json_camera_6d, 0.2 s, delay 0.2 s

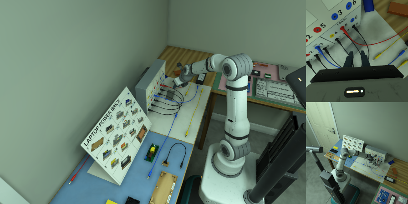R 160 -107 1370, -27 35 90, 83 -38 40, 23. Base. Camera 965, -1 -73 -68
{"arm": {"position": [0.160, -0.107, 1.370], "rotation": [-0.486, -0.854, 0.185, 0.830, -0.385, 0.404], "gripper": 0.023}, "base": [0.000, 0.000, 0.000]}

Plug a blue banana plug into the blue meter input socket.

{"arm": {"position": [0.258, -0.137, 1.417], "rotation": [-0.085, -0.955, 0.286, 0.996, -0.071, 0.058], "gripper": 0.023}, "base": [0.000, 0.000, 0.000]}
